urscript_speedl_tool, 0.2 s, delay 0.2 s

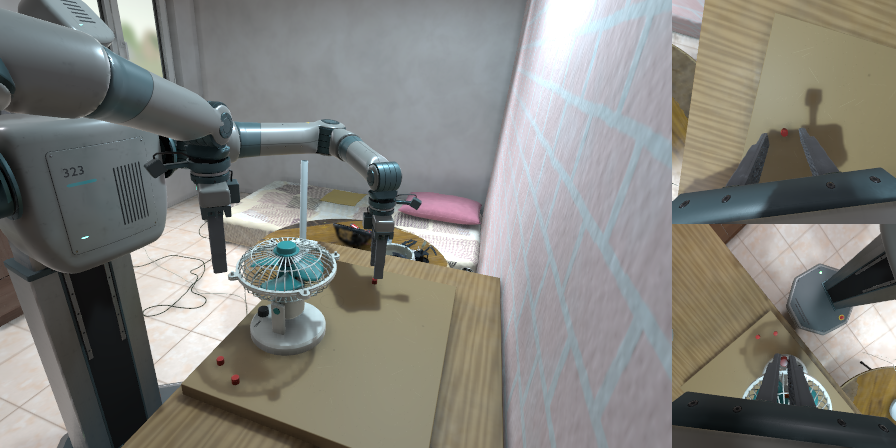R -208 371 627, 0 100 0, -37 0 93, 14. L 128 534 900, 0 100 0, 5 0 -100, 56. Base. Camera 611, 1 41 91, 100 -3 0

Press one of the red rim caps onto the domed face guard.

speedl(in_tool([-0.014, 0.010, 0.016, 0.00, 0.00, 0.00]), a=5) # right
rq_move(255) # right
speedl(in_tool([0.000, 0.000, 0.000, 0.00, 0.00, 0.00]), a=5) # left
rq_move(144) # left
set_base([0.000, 0.000, 0.00])
